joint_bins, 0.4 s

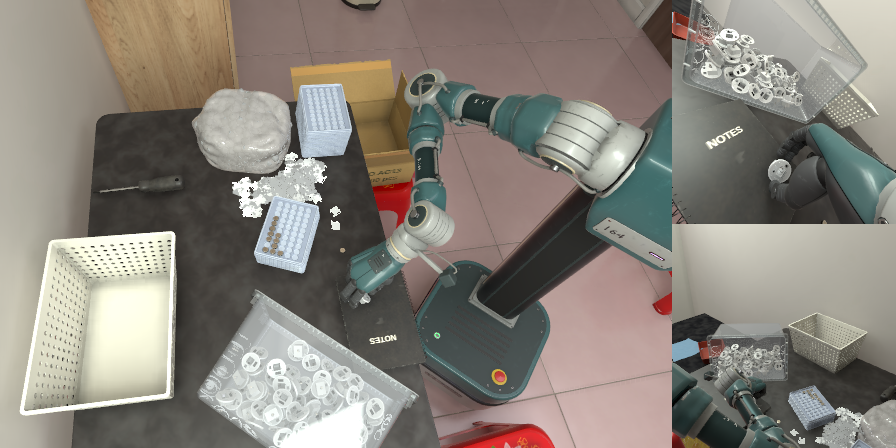R joints -36 54 11 137 12 -69 62, 360 -335 33, 9 -4 -99, 90 -43 10, 34, tips 15 23 124, 24 72 125, 7 72 126, -10 40 66, -21 39 60. Torso joints 610. Camera 731 -259 949, -45 -21 -87, -56 82 10

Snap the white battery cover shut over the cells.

113 120 132 132 107 146 126 83 128 129 128 128 127 128 128 126 128 128 128 128 128 128 128 128
